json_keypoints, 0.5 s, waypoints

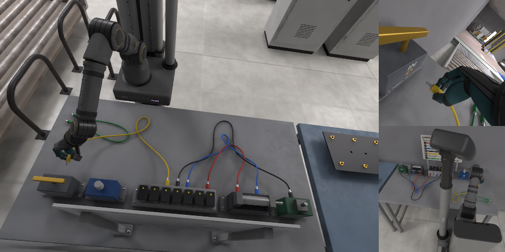R 539 -165 63, 13 0 -99, -1 -100 0, 10, tips 13 28 104, 21 51 105, 6 51 105. Base. Camera 805 241 825, -52 6 -85, -6 99 11
{"arm": {"points": [523.5, -164.1, 181.5, 539.5, -149.4, 62.5, 539.2, -179.8, 62.6], "thumb": [13.0, 27.9, 104.4], "index": [20.7, 50.7, 105.0], "middle": [6.1, 51.1, 104.9]}, "base": [0.0, 0.0, 0.000]}

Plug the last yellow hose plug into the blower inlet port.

{"arm": {"points": [527.3, -164.3, 177.7, 543.3, -154.8, 58.7, 543.2, -174.8, 58.8], "thumb": [14.6, 47.0, 97.4], "index": [18.6, 40.4, 101.2], "middle": [5.1, 42.7, 100.7]}, "base": [0.0, -0.1, 0.000]}
